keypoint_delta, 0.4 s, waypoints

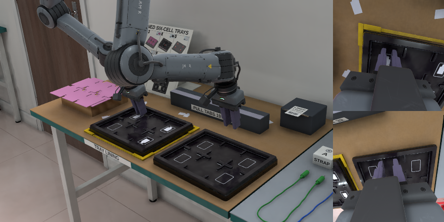R 168 632 1230, 15 98 14, 71 0 -71, 24. L -146 704 1517, 19 96 20, 71 0 -71, 14. Base. Camera 732, -3 42 90, 100 7 0

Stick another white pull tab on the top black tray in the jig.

R500500500 L493493494480507478480507478
